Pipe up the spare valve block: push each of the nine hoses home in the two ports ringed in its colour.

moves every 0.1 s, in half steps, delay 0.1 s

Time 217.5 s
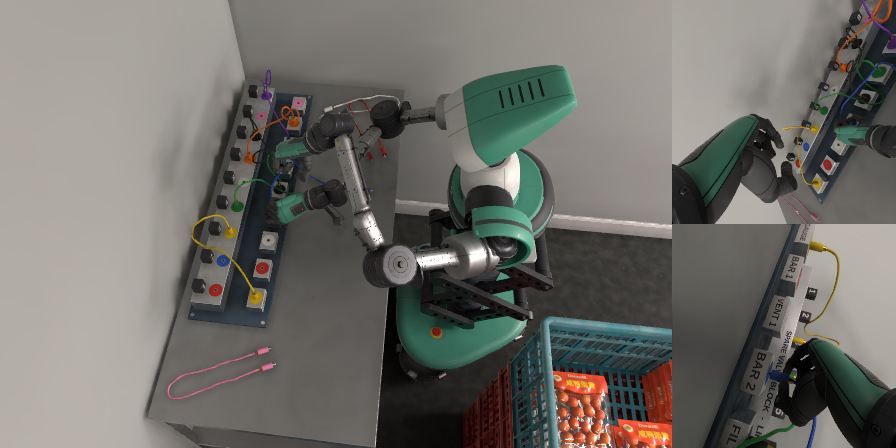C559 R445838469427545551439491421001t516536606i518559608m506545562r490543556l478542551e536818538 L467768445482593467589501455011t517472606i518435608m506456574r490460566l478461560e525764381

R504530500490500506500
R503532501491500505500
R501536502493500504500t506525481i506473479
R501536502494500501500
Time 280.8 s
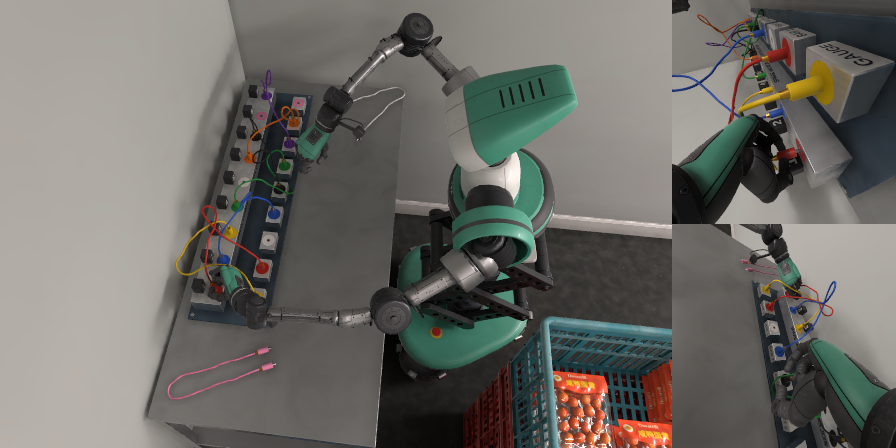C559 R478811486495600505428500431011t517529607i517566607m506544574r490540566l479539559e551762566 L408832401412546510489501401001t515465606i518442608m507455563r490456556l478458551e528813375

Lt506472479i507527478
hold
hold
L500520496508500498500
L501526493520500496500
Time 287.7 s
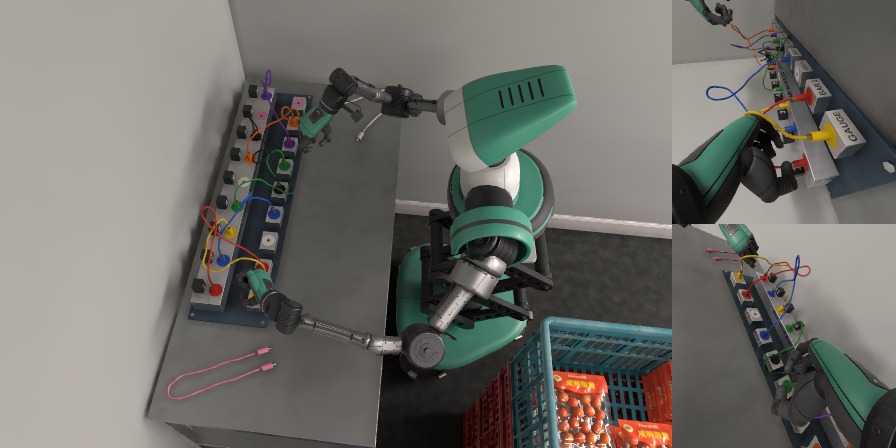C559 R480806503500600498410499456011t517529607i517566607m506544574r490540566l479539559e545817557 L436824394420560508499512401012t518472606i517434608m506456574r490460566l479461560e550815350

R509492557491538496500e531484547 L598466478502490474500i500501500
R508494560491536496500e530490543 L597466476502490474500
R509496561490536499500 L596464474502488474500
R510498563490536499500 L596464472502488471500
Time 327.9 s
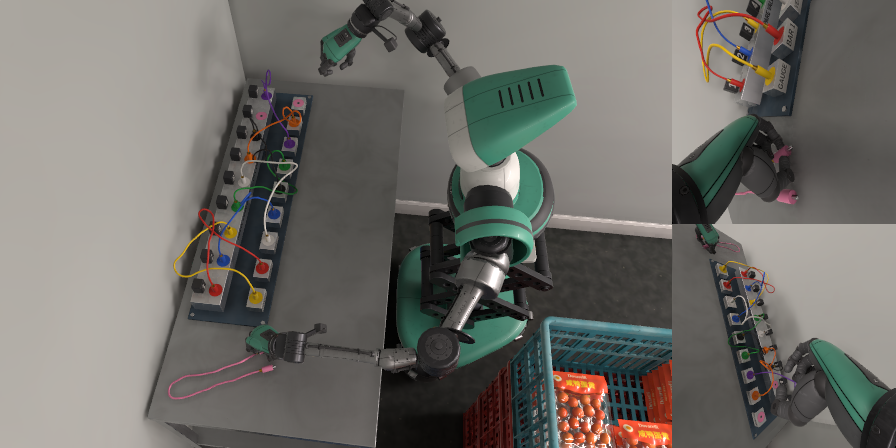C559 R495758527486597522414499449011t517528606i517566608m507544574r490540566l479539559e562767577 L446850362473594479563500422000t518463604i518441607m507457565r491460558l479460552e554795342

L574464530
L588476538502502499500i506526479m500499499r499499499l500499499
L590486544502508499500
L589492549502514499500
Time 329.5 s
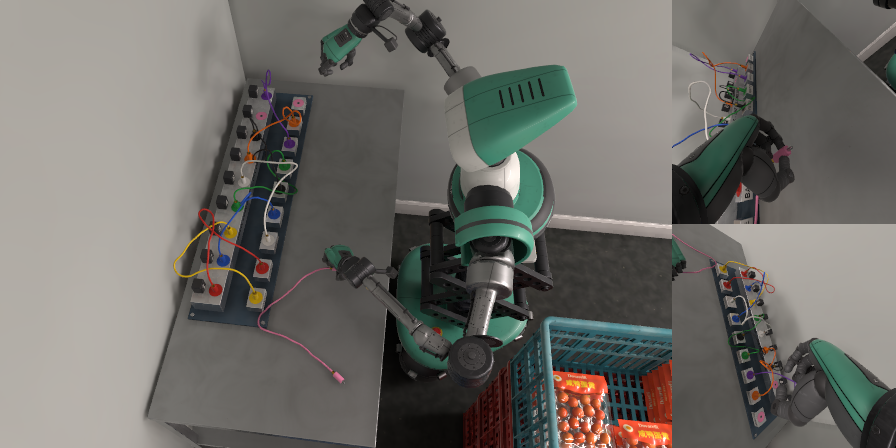C559 R495757527486597522414499449011t517528606i517566608m507544574r490540566l479539559e562767577 L494843423465594498507501400000t518463604i519441607m507455563r490457556l478459551e564791337

L515502597500526500500
L512504596500520500500
L510508597502512499500t503478486i506526478
L509514595
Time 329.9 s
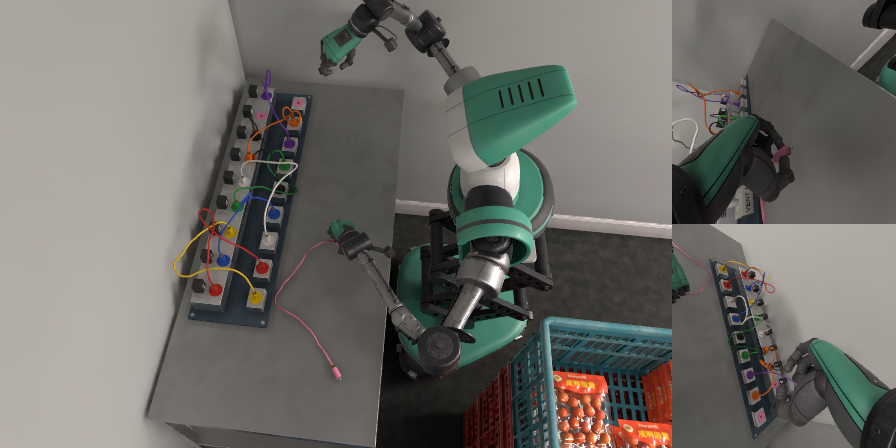C559 R495758527486597522414499449011t517528606i517566608m507544574r490540566l479539559e562767577 L496844444466594503493501400000t518463604i519441607m507455563r490457556l478459551e548795346

L508520589501502502500
L507528571e450514546
L505532545
L504526523t501488494i503516491
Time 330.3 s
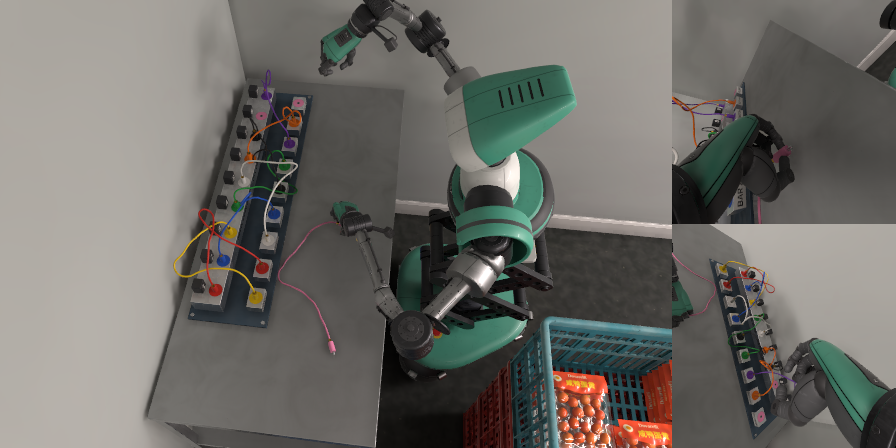C559 R495758527486597522414499449011t517528606i517566608m507544574r490540566l479539559e562768577 L497851460466594503492501400000t518463604i519441607m507455563r490457556l478459551e537799355

L502512508t500500501i500501500
L500502500t500501500i500499500
Lt500501499i500498499
Lt500501499i500499499
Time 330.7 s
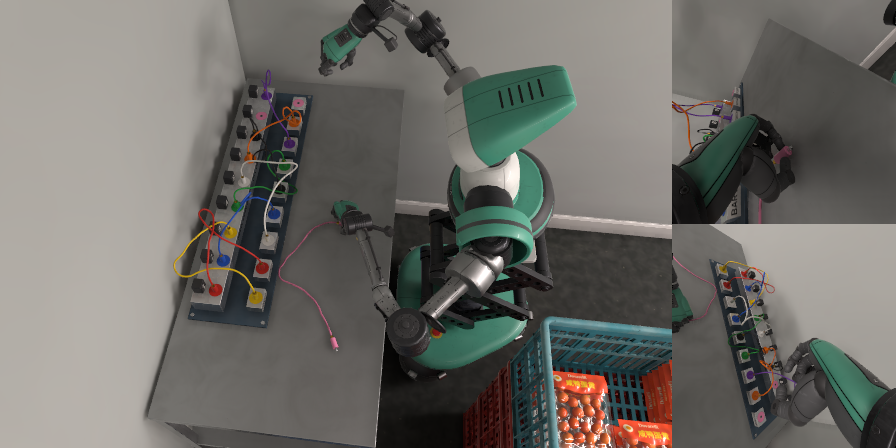C559 R495757527486597522414499449011t517528606i517566608m507544574r490540566l479539559e562768577 L498852460465594504492501400004t518465605i518439608m507455563r490457556l478459551e537800356

Lt500503500i500498499
Lt499508502i499494500m500501504r500502504l500500502
Lt499508502i499494500m500501506r500501503l500501503
Lt499505501i499496500r500502507l501502506
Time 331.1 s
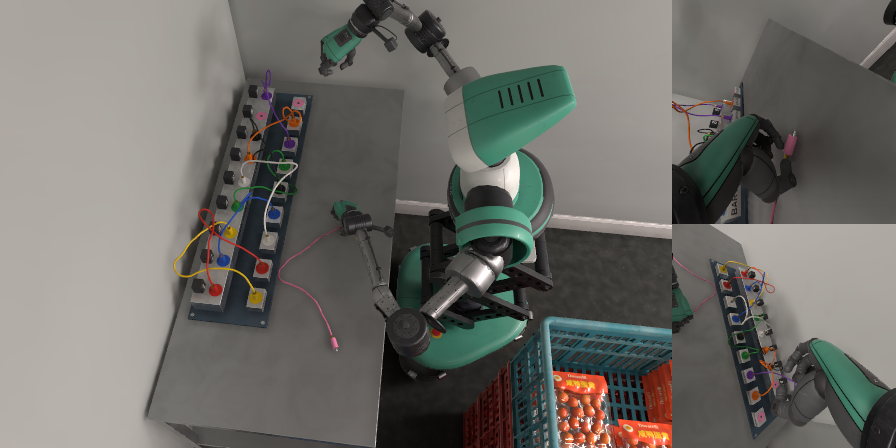C559 R495758527486597522414499449011t517528606i517566608m507544574r490540566l479539559e562768577 L498852460465594504492501400012t517472606i517434608m507456566r490458558l478459552e537800356

Lt500501500m499500506r500500504l500501504
Lm499500506r500500504
Lr500500502l500500502
L500492500m500500503r500500502
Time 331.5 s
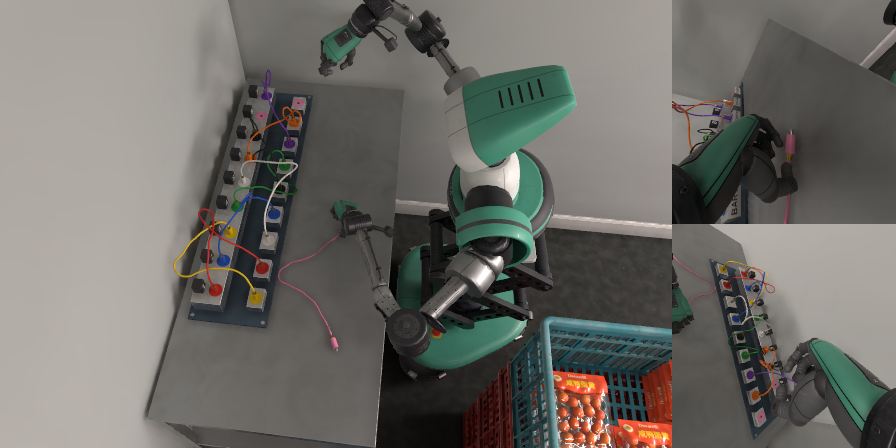C559 R495758527486597522414499449011t517528606i517566608m507544574r490540566l479539559e562768577 L498852460465594504492501400014t517473606i517432607m506456573r490459563l478460557e537799356

L500478500i500501500
L500468500r500500502l500500501
L502464499r500501501l500500501
L502472499r500501501
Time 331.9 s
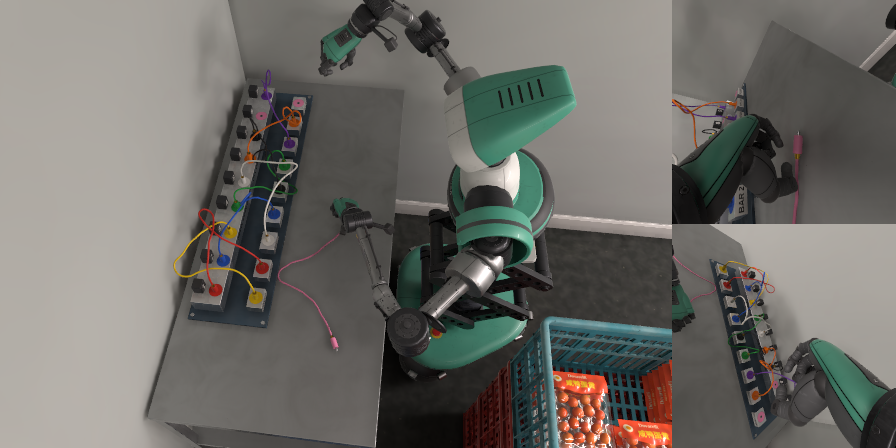C559 R495758527486597522414499449011t517528606i517566608m507544574r490540566l479539559e562768577 L498846460465594504492501400014t517473606i517433608m506456574r490459565l478460558e537798356

L500486500r500501501
Ll501500501
hold
Ll501501501
R502508492501496497500 L501486493500498500500t500498500i500502500
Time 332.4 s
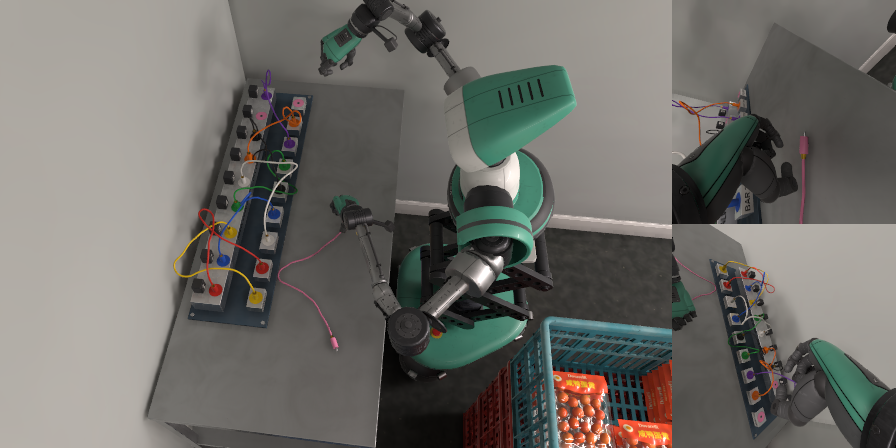C559 R495758527486597522414499449011t517528606i517566608m507544574r490540566l479539559e562768577 L497844460465594504492501400013t517473606i517433608m506456574r490460566l479460559e537797356

R504524477500486496500 L498460480500496500500t500493498i501507498m500500498r500500498l500500498
R503536469499476494500 L493438463501488497500t500497499i500503499m501500500r500500499l500500499
R502540467500470491500 L488430441501476497500t501492497i502508497m500500498r500500498l500499498
R504542466499466487500 L487428427501470497500t500503501i499497501m500500501r500500501l500500501
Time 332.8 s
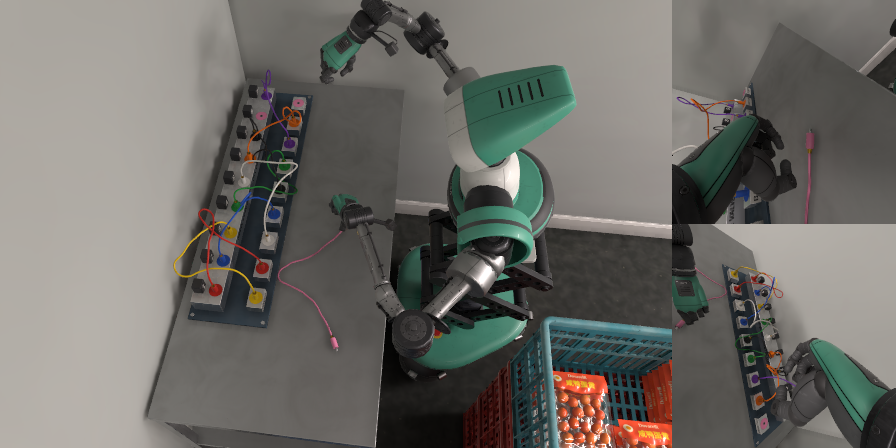C559 R496763522487597520421502439011t517528606i517566608m507544574r490540566l479539559e560770577 L497835454466594502498502400007t517469605i518437606m507456573r490460565l479461558e542793351

R505542463499462487500 L485428419501468497500
R505546460498462488500 L484432417500470496500i499495502m500500502e551468465
R505550459498464488500 L483434416500472496500
R505554456498464488500 L482436414501472497500
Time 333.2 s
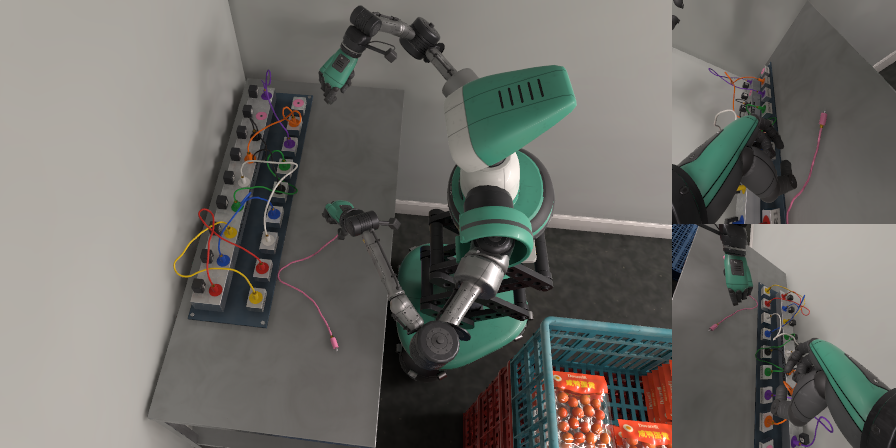C559 R497774513492598516444509418011t517528606i517566608m507544574r490540566l479539559e557775575 L493818435469595495523502403011t517471606i518435608m506456574r490460566l479461559e553787342

R505558451498464488500 L482438414501472497500
R504560450499462487500 L481438412501474497500
R504562450500462488500e474520482 L483438411499474498500
R504564450499464489500e477520483 L483438411498472497500
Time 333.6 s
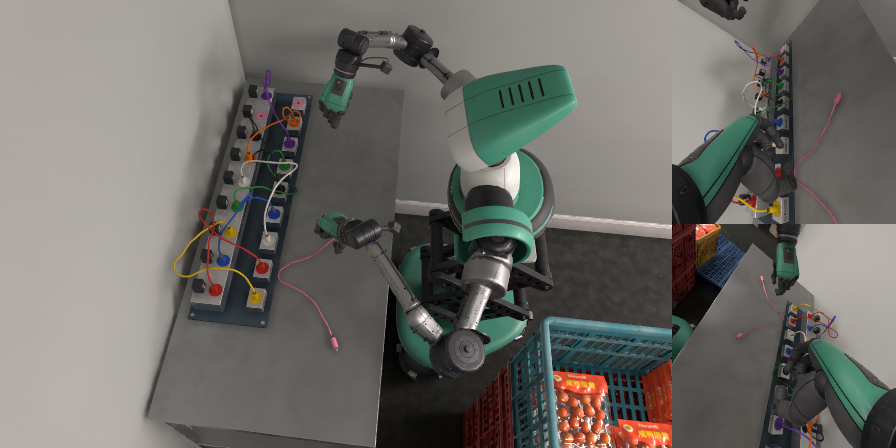C559 R498786503497599515466513407011t517528606i517566608m507544574r490540566l479539559e551780572 L490807418471595491540503408011t517471606i518435608m506456574r490460566l479461559e563784338

R506564449498464488500 L483438411500472496500
R506566449498464488500 L483438411501472497500
R507566446498464488500 L481440412501470497500
R505568447499464487500 L483444416501466497500
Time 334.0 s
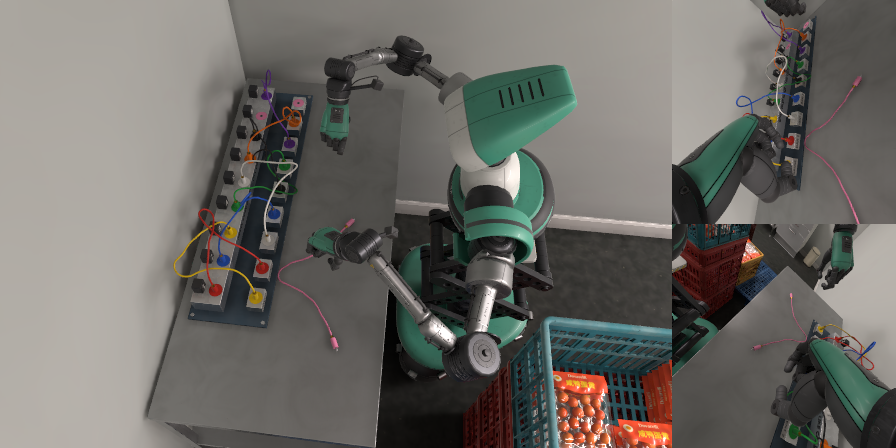C559 R499802491502599513497514401011t517528606i517566608m507544574r490540566l479539559e545785566 L487792396477596485560502420011t517471606i518435608m506456574r490460566l479461559e568783336

R505568447499464487500 L484448422500464496500
R506566449499464489500 L486456434499468498500
R504566450499462489500 L491468455499478498500
R505566451498462488500e469524448 L494482473499488498500
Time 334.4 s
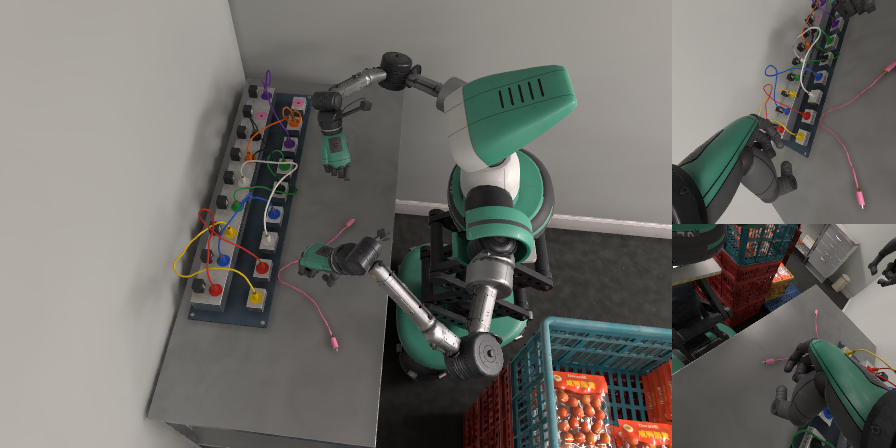C559 R500815481507599514522513403011t517528606i517566608m507544574r490540566l479539559e537793556 L484784383482597482575502434011t517471606i518435608m506456574r490460566l479461559e568782336

R504564454498464488500 L497492490
R504562457499464489500 L499498498
R505560459500464488500
R505558463500464488500
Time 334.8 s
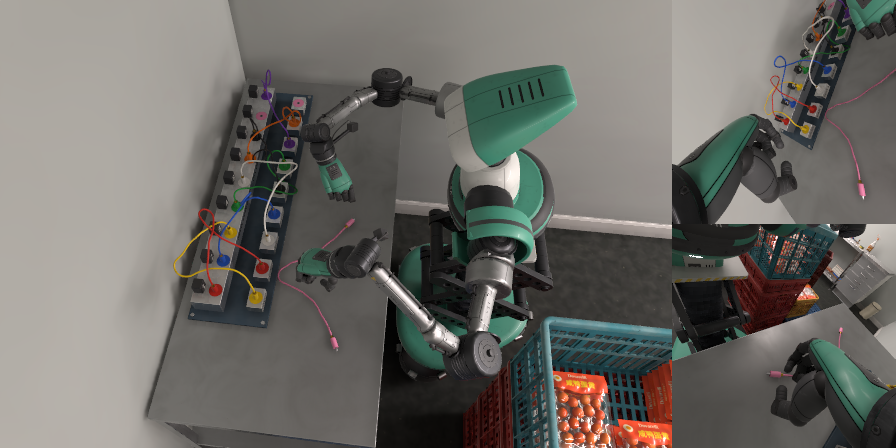C559 R501829471512598516549509413011t517528606i517566608m507544574r490540566l479539559e531798544 L484782381484597481578501437011t517471606i518435608m506456574r490460566l479461559e567781336

R504554466499464489500
R503554469499464489500
R502556471499466489500
R503556476500474491500
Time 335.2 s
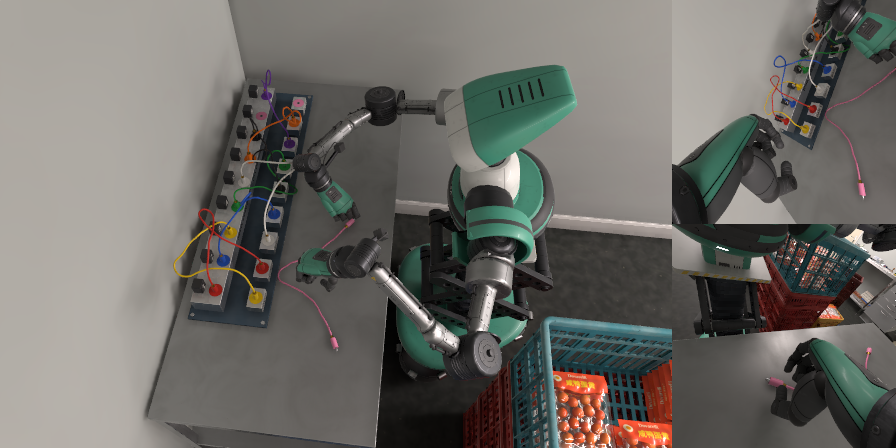C559 R502841464516597520570503429011t517528606i517566608m507544574r490540566l479539559e528803530 L484782381484597481578501437011t517471606i518435608m506456574r490460566l479461559e567781336

R500548484500484496500
R501532493
Re499498498
hold
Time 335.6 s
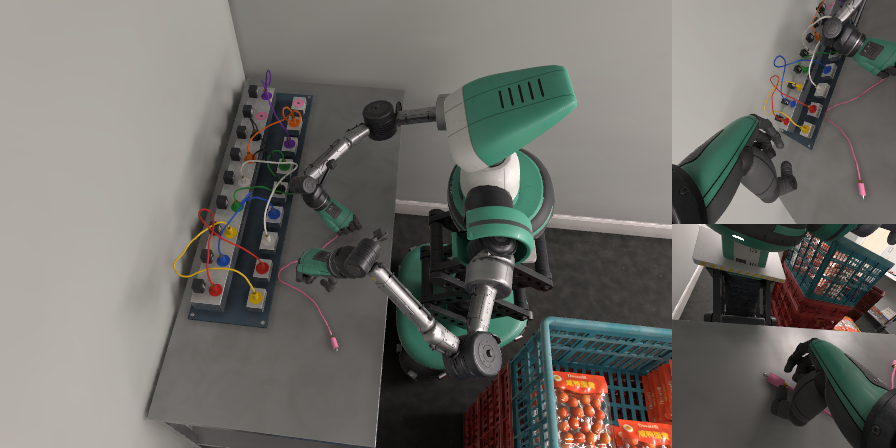C559 R502849461517596521577500437011t517528606i517566608m507544574r490540566l479539559e528805525 L484782381484597481577501437011t517471606i518435608m506456574r490460566l479461559e567781336

hold
hold
R500500500
hold
R500504500500502500500
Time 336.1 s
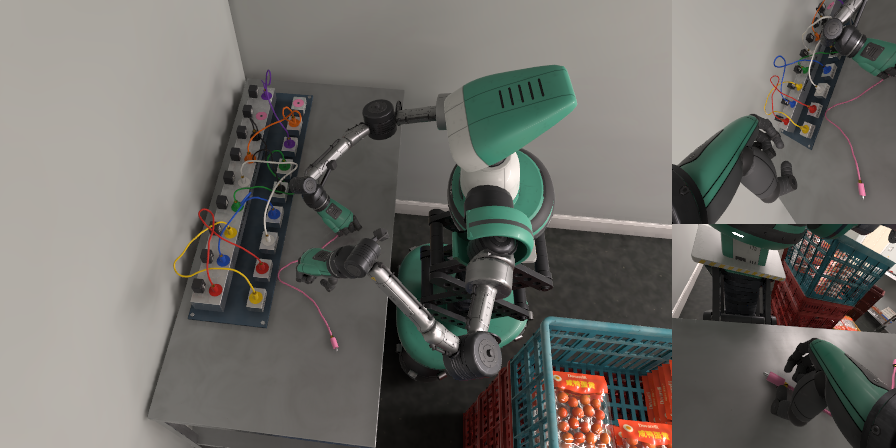C559 R502849461517596521577500436011t517528606i517566608m507544574r490540566l479539559e528805525 L484782381484597481577501437011t517471606i518435608m506456574r490460566l479461559e567781336

R501506497502506499500
R501510497
R500514500
R500516500
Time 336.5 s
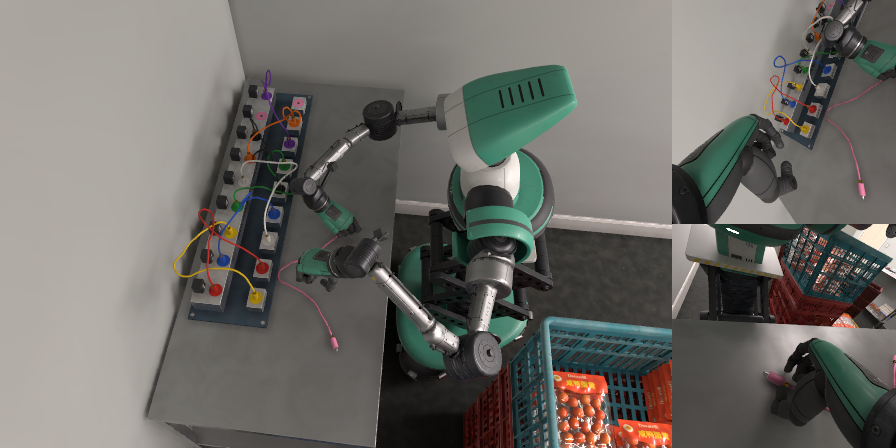C559 R502852461518596521576501434011t517528606i517566608m507544574r490540566l479539559e528806525 L484782381484597481578501437011t517471606i518435608m506456574r490460566l479461559e567781336

R500516500
hold
hold
Rt500502500i500497500
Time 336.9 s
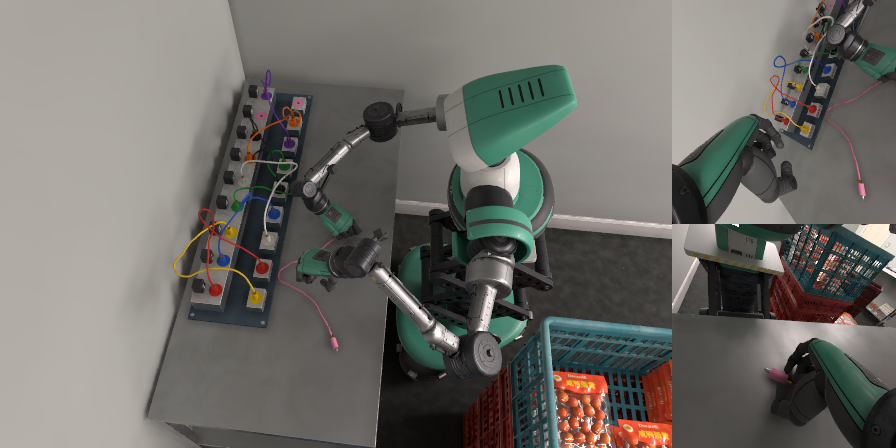C559 R502854461518596521576501434011t517529606i517565608m507544574r490540566l479539559e528807525 L484782381484597481578501437011t517471606i518435608m506456574r490460566l479461559e567781336

Rt500504500i500495500
hold
Rt500503500i500495500
Rt500502500i500495500
Rt500502500i500495500
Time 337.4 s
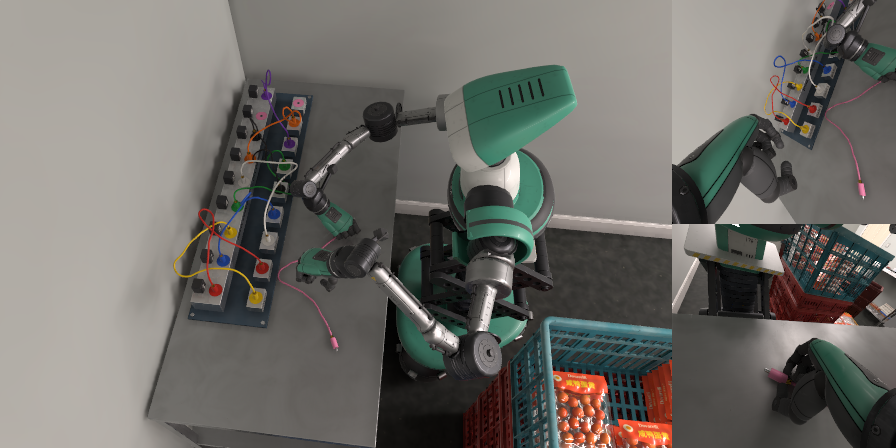C559 R502854461518596521576501434004t517532607i518560608m507544574r490540566l479539559e528807525 L484782381484597481577501437011t517471606i518435608m506456574r490460566l479461559e567781336

Rt501503498i501496498
Rt502514492i503486491m500500497r500501498l500500498
Rt503524484i505478482r500500497
Rt504526482i506476480m500500497l501500497
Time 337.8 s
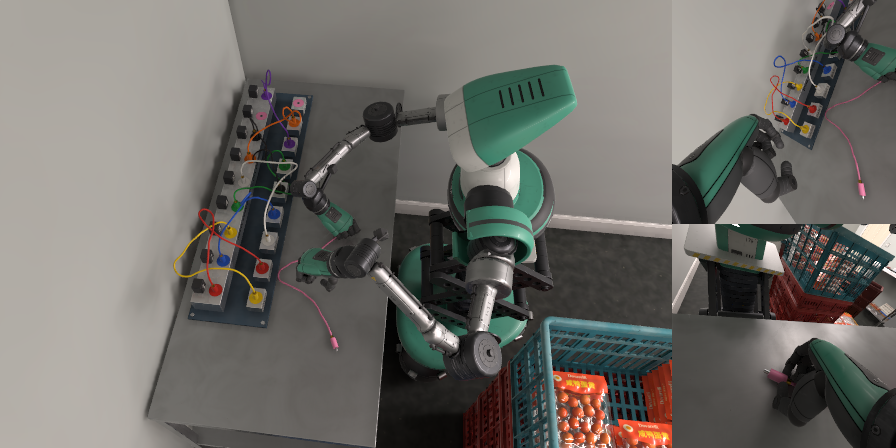C559 R502854461518596521576501434002t518534605i519558607m507544572r490540564l479539558e528807525 L484782381484597481577501437011t517471606i518435608m506456574r490460566l479461559e567781336

Rt504527482i506474480m500500497r500500497
R500494500m500500497r500500497l501501498
R500484500m500500497l500500498
R500470500m500500497r500500497l500500498
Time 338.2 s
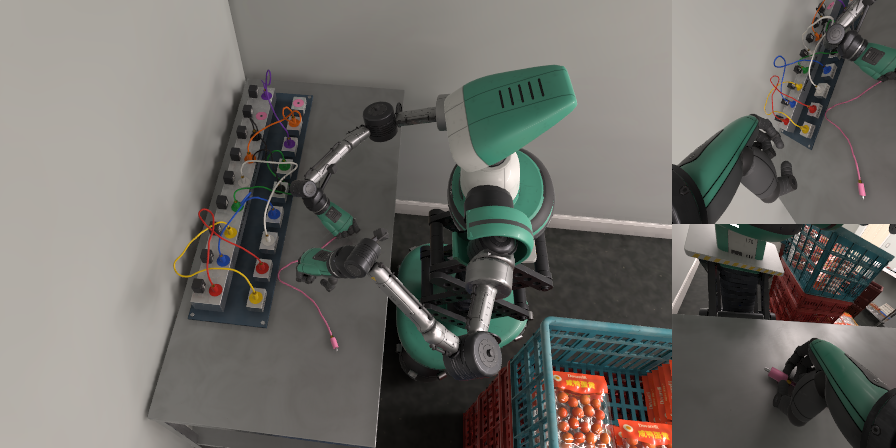C559 R502852461518596521576501434000t518536606i518558608m507544569r490540561l479540555e528806525 L484782381484597481577501437011t517471606i518435608m506456574r490460566l479461559e567781336

R501464502
R501474502i507474479m500500497r500501497l500501498
hold
R500498500m500500497l500501498
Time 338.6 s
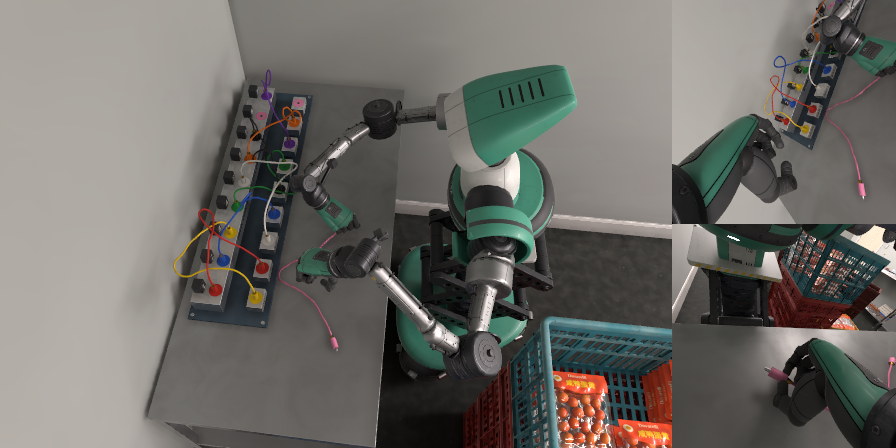C559 R502847461518596521576501434000t518536606i518558608m507544565r490541558l479541553e528805525 L484782381484597481577501437011t517471606i518435608m506456574r490460566l479461559e567781336

hold
Rm500501498r500501499l500501498
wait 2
R500478504498502501500t503525482r499501499e497480511 L493500513498502501500
R499444510498506501500e495458523 L482504533499504503500
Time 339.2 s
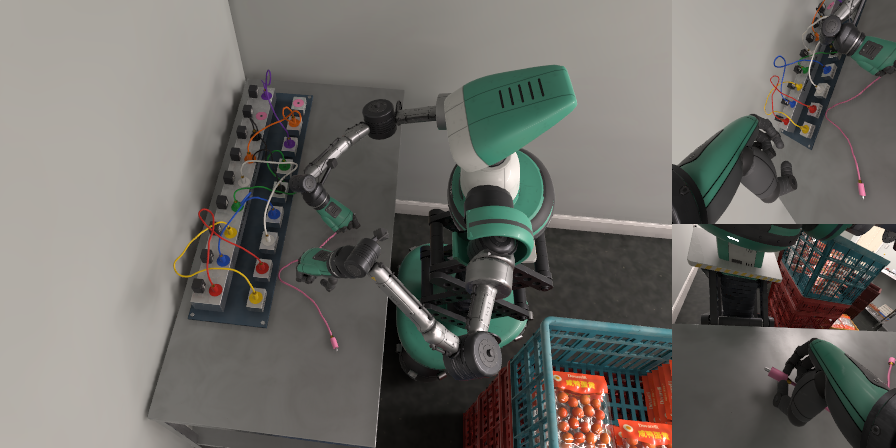C559 R502846461518596521575500434001t518536606i518558608m507545563r490542557l478542551e528803526 L483782381483597481577501436011t517471606i518435608m506456574r490460566l479461559e566781337

R495420528497514502500e499454544 L470506558497510504500
R493416550495524503500e507464567 L460508577496516505500e448488522
R489422568496530505500 L454508587496518505500
R490436581494534506500 L454508590497516506500
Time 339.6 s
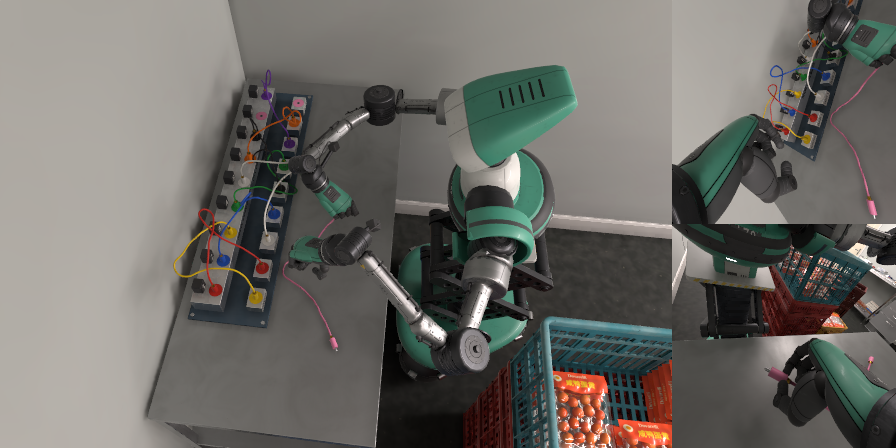C559 R501829470518597515564501423001t518536606i518558608m507545563r490542556l478542551e529795539 L475784396479596480570501429011t517471606i518435608m506456574r490460566l479461559e556779341

R487450587493538508500 L454510587497514506500
R487464592495538507500 L456510586497514506500
R487472596496536509500e553488587 L453510585497514506500
R486478604495532512500e560488583 L453510585498514505500
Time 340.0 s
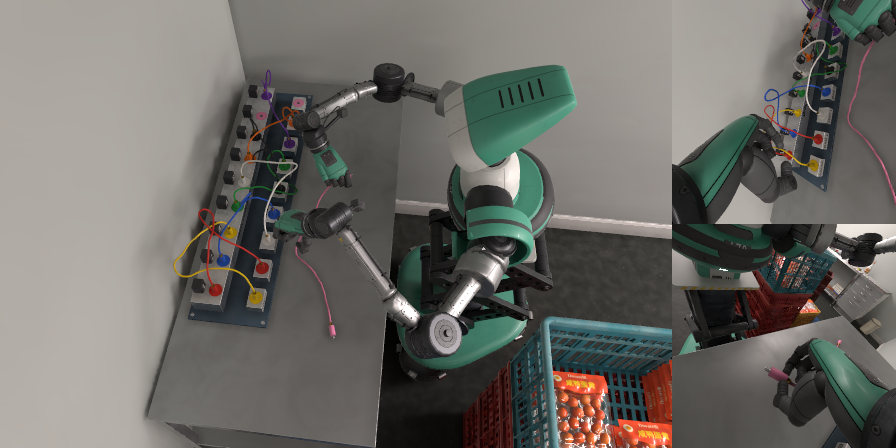C559 R498821487515599507544500410001t518536606i518558608m507545563r490542556l478542551e539793559 L466786412474594480564502423011t517471606i518435608m506456574r490460566l479461559e542778351

R484482607495530512500e561492574 L453508585497514504500
R482488608495526512500i507473478r500501500e560496563 L455508584497514506500
R479492607496520514500e556498551 L453510585497514506500e453490560
R478496606497516515500e554498543 L453510585497516506500
